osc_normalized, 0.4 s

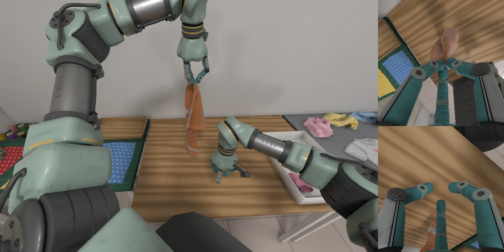R 429 149 917, 0 0 -100, -68 73 0, 31, tips 0 -24 146, 20 12 147, -20 12 147. L 508 356 1240, 20 14 -97, 63 -78 1, 3, tips 0 19 146, 4 2 148, -6 1 148. Base. Head 37 39. Camera 95 55 1439, 62 47 -63, 61 -80 0

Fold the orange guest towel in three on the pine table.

[0.012, -0.028, 0.016, 0.006, -0.009, 0.044, 0.57, 0.000, 0.000, 0.000, 0.000, 0.000, 0.000, 0.000, 0.000, 0.000, 0.029, -0.102, 0.002, -0.013, -0.007, 0.015, 0.73, 0.000, 0.000, 0.000, 0.000, 0.000, 0.000, 0.000, 0.000, 0.000, 0.000, 0.000, 0.000, 0.000, 0.000]
